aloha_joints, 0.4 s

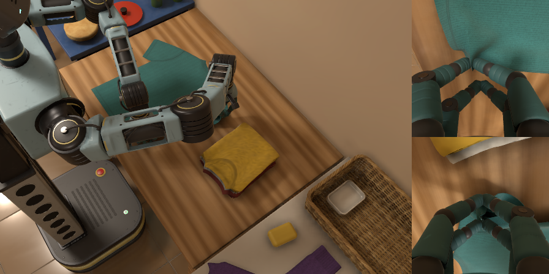R joints 100 30 -123 77 -81 68 54, 563 -212 66, 5 -10 -99, -98 17 -7, 0, tips 19 -1 131, 19 8 132, -19 10 127, -19 -5 126. L joints 88 -9 -108 96 -97 65 107, 285 -152 41, 0 -14 -99, 100 0 0, 0, tips 19 -2 128, 19 -18 129, -19 -4 132, -19 6 132. Torso joints 665. Base. Camera 37 -725 1128, 33 37 -87, 81 -59 6
[1.531, -0.160, -1.890, 1.676, -1.690, 1.128, 1.866, 0.00, 0.019, -0.002, 0.128, 0.019, -0.018, 0.129, -0.019, -0.004, 0.132, -0.019, 0.006, 0.132, 1.753, 0.522, -2.140, 1.342, -1.408, 1.178, 0.935, 0.00, 0.019, -0.001, 0.131, 0.019, 0.008, 0.132, -0.019, 0.010, 0.127, -0.019, -0.005, 0.126, 0.665, 0.000, 0.000, 0.000]

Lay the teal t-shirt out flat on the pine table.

[1.560, 0.000, -1.880, 1.863, -1.759, 1.049, 1.910, 0.00, 0.019, -0.022, 0.114, 0.019, 0.015, 0.110, -0.019, 0.037, 0.098, -0.019, -0.034, 0.099, 1.806, 0.401, -2.125, 1.356, -1.436, 1.249, 1.004, 0.00, 0.019, 0.026, 0.112, 0.019, -0.034, 0.099, -0.019, -0.015, 0.111, -0.019, 0.018, 0.110, 0.665, 0.000, 0.000, 0.000]
